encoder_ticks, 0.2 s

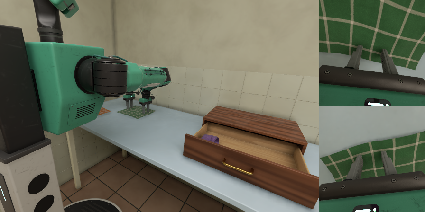R joints 87 5 -113 53 -78 69 -29, 729 -28 24, -1 0 -100, -97 25 1, 42. L joints 78 18 -93 52 85 -78 -61, 761 158 23, 0 0 -100, -99 12 0, 42. Torso joints 634. Base. Camera -326 -606 462, 87 38 -31, 41 -91 4
3033,2104,762,2646,1161,2838,1714,42,2939,2249,989,2644,3016,1165,1353,42,634,0,0,2048

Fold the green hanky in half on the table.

3015,2098,759,2628,1154,2823,1707,32,2924,2239,990,2623,3011,1176,1342,32,634,0,0,2048
